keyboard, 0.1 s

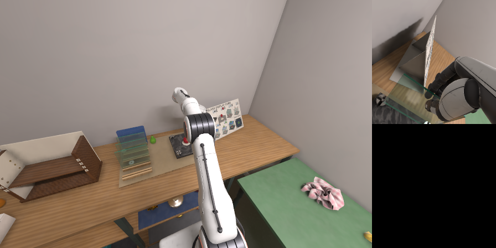R 97 567 809, 8 100 -2, 93 -7 36, 0, tips 22 54 176, 34 74 178, 9 74 178, -15 60 80, -31 59 73. Base. Camera 791, 0 59 81, 100 0 0

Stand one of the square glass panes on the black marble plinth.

> a1 f2 w1 k1
